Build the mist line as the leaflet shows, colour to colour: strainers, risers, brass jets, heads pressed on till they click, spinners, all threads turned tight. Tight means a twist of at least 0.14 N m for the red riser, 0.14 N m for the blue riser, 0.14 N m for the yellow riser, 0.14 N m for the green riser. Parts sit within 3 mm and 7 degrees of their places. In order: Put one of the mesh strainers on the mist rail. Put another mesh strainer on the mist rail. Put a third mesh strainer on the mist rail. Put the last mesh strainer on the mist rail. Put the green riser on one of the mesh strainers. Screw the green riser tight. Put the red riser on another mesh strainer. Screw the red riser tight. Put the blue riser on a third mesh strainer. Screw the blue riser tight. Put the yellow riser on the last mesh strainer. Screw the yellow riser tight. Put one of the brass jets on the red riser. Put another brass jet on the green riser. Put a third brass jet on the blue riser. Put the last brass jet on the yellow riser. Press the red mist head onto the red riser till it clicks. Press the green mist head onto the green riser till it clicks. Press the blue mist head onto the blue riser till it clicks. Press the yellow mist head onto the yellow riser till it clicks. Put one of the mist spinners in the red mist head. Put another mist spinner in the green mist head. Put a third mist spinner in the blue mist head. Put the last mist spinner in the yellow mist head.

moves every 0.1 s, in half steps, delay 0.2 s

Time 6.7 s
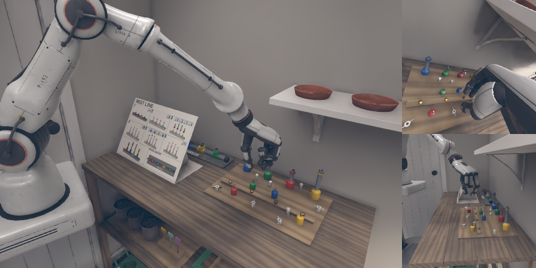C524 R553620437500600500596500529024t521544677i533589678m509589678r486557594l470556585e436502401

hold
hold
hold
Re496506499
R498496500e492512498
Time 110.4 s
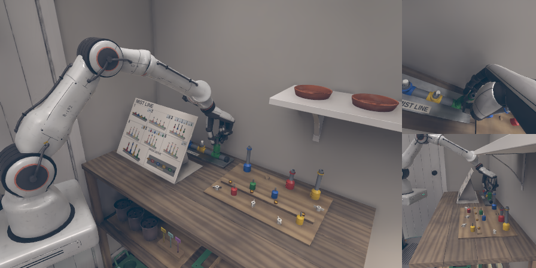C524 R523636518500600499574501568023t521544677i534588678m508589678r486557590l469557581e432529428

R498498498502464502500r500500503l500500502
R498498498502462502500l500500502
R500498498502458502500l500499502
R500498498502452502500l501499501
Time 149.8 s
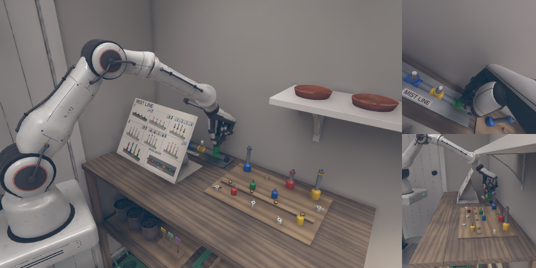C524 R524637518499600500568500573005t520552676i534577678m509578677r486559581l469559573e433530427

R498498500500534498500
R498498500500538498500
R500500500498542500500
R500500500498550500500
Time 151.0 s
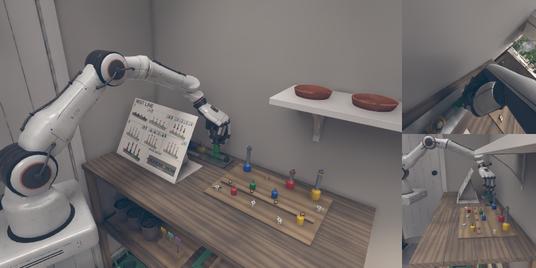C524 R524637518500600501596500472005t519552677i534577678m509578677r486561579l469559572e430539443

hold
R502498498500498500500t504511497i499495498m500496498
R502498498500490500500t501504499i500498499m500498499
R500498498500466500500t500499500i500501500m500501500
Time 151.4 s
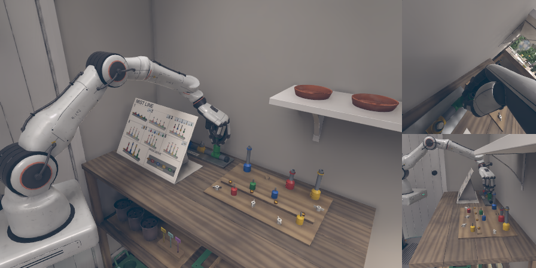C524 R523637518501600500596500472005t519552676i534577678m509579677r486561579l469559572e430540444

R500498498500442500500t500499500i500502500m500502500
R500498498502430500500t500499500i500502500m500503500
R499498496502430500500t500498500i500502500m500503500
R499496496502434500500t500495499i500507500m500506500r500499502l500499502
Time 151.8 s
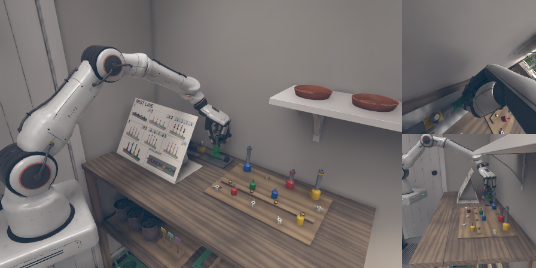C524 R524637518500600499600500503009t520550677i534579678m509580677r486561579l469559572e429535439

R499496496502444500500t501494499i500508500m500508500
R501496494502454500500t501497500m500505501r500497508l500499506
R501498494504460501500t501499501r500498505l501499504
R501498496504464501500r500496506l501498508
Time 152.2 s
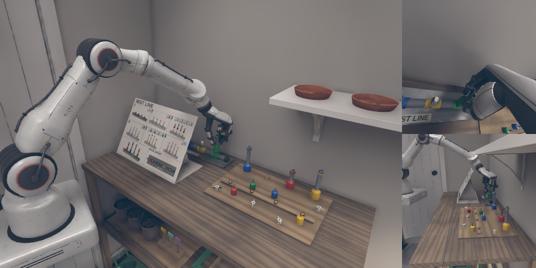C524 R523637518500600499588500548021t520544676i534587678m509588677r486560582l469558574e430530431

R501498496502466502500r500498505
R498498498502466502500l501499505
R499498496502466502500r500500503
R499498496502466500500r500501502l501500502
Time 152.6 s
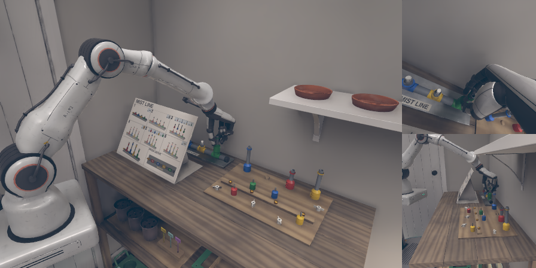C524 R524637518500600499569500572023t520544677i534588678m509588678r486556591l469556583e433530428

R500498498502462500500r500501502
R498500498502456502500
R498500498502450502500
R500498498502446502500
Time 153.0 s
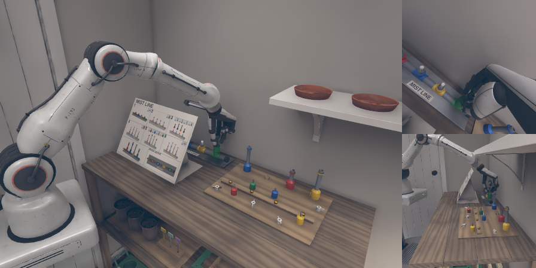C524 R524637518501600499545501589023t521544677i534588678m509588678r486557593l470556585e437532427

R500498500502444502500
R498498498502456502500
R497498497501478504500
hold
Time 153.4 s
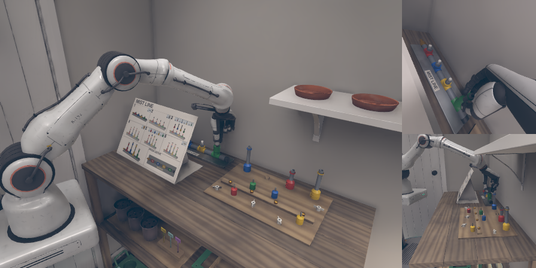C524 R524637518501600499509501600023t521544677i534588678m509588678r486557593l470556585e445540428

hold
hold
R498500498500502500500t501507500i500496501m500495500
R500498498500504500500i500496501
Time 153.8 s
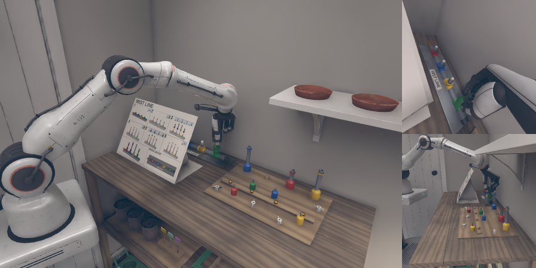C524 R524637517499600499507501600023t521544677i534588678m509588678r486557593l470556585e446541428

R498498500500504500500t501507500i500494500m500494500
R498498500500504500500t500506499i500492499m500494499
R498498500500504500500t500501499i500493499m500494499
R498498500500506500500i500494500m500495500
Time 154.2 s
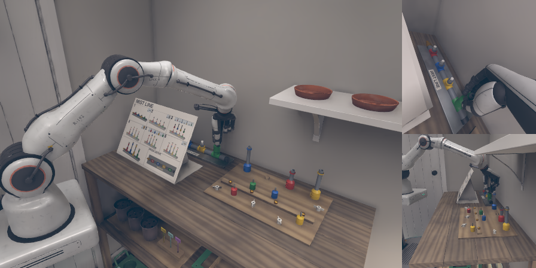C524 R524637517499600499510501600009t521551677i534581678m509581678r486557593l470556585e445540428

Rt501506499i499499500m500500499l500500499
R498498498500504498500t501513497i499498499m500499499r500501497l500500497
R499498496500504498500t502515496i499497498m500497498r500500496l501500496
R498498498502504500500i499495498r500500496l501501496
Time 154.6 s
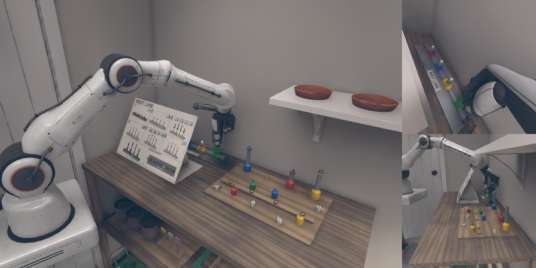C524 R524637518499600499513501599007t521550677i534578679m509579678r486557593l470556584e445539428

R500498500502506500500t502514496i498494498m500494498r500500496l501501496
R500498500500508500500t502515495i498494497m500494497r500500496l501501496
R500498500500526500500t502516495i498493497r500501496l500501497
R498500500500546500500r500501496l500501497
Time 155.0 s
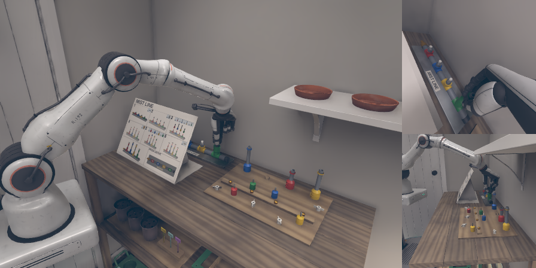C524 R524637517499600500517500599005t521552677i534578678m509579678r486557587l470557579e444538427

R498500500498552498500r499501496l500501497
R498500500498548498500
R498500500500544498500t503516495r499501497l500501497
R500500500500540498500
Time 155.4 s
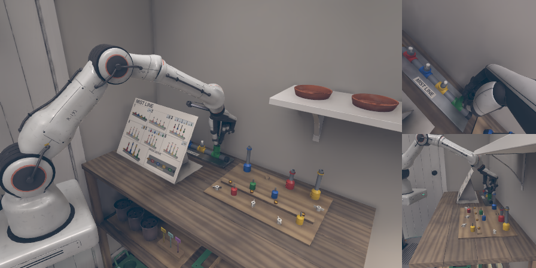C524 R524637517499600500547501588005t520552677i534578678m509579677r486558582l470558575e439533427

R500500500498534500500i499494498r500502498l500501498
R498500500498532500500
R498500500498532498500
R500500500498532498500i498494498r499502499
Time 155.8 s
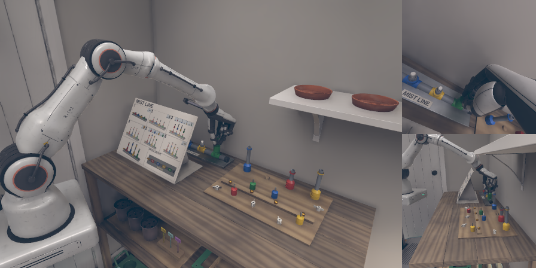C524 R524637517499600500570501571005t521552677i534578678m509579677r486559580l469559572e434530427

R500500500500534500500
R500500500500538500500
R500500502498544500500
R500500502498550500500
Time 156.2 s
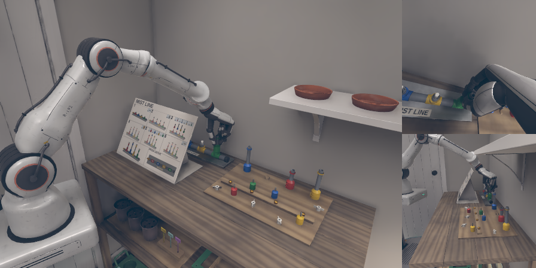C524 R523637518499600501588500548005t521552677i534578678m509579677r485561579l469560572e430529430

R500500500498564498500
R500500500498578498500
R502500500498576500500
R502500500498564500500
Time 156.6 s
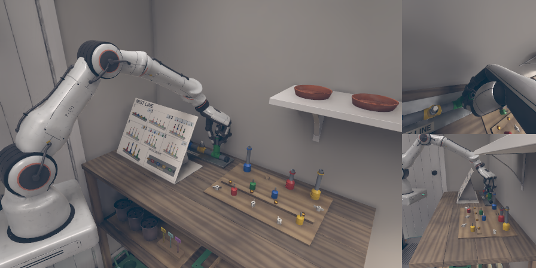C524 R523637518500600501600500503005t520552677i534578678m509579677r485561579l469560572e429533437

R500500500498538500500
R500500500498514500500
hold
hold
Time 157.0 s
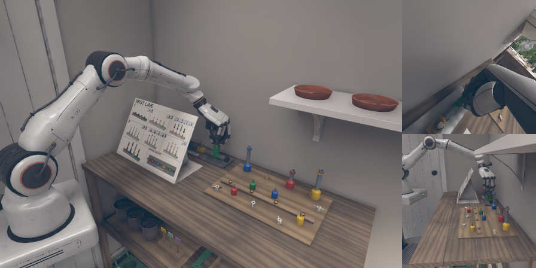C524 R523637518500600500596500472005t520552677i534578678m509580677r485561579l469560572e430540444

R502500498500496500500t504512496i499496498m499495498
R502500498500490500500t501504499i500499499m500498499
R502500498500466500500t500499500i500501500m500501500
R500498498500442500500t500499500i500501500m501502500
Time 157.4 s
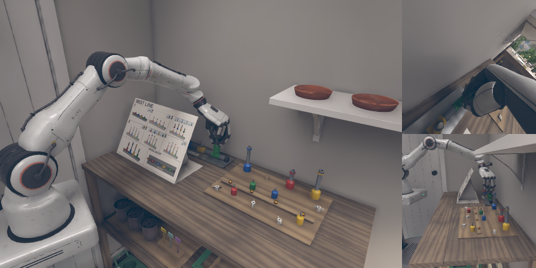C524 R523637518500600500597500475006t520552677i534578677m509579677r485561579l469560572e430539443

R500498498502430500500t500499500i500502501m500503501
R499498496502428500500t500498500i500503500m500503500
R499496496502434500500t500495500i500507500m500506500r500499502l500499502
R499496496504444501500t501495500i500507500m500508501
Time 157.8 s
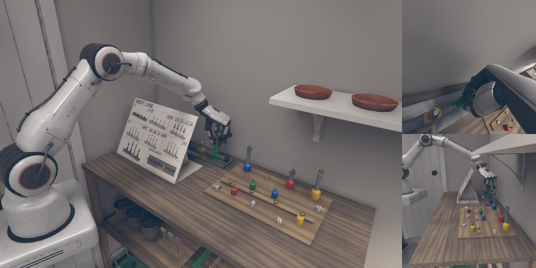C524 R523637518499600499599501516010t520550677i534580678m509582677r485561579l469560572e429533437

R501496496504452499500m500505501r500497508l501497507
R503496495504458499500m500501500r500498506l501498504
R501496496502462500500i500501500r501496506l501498507
R501496496502466500500r501498505l501499506
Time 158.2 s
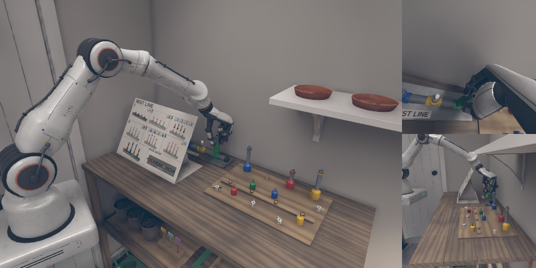C524 R523637518500600499582500558022t521545677i534587678m509589678r486558586l469556578e431529430

R500498498502466500500l501499505
R501498496502466502500r500500503
R501498496502466502500r499501502l501500501
R501498496502462500500r499501502
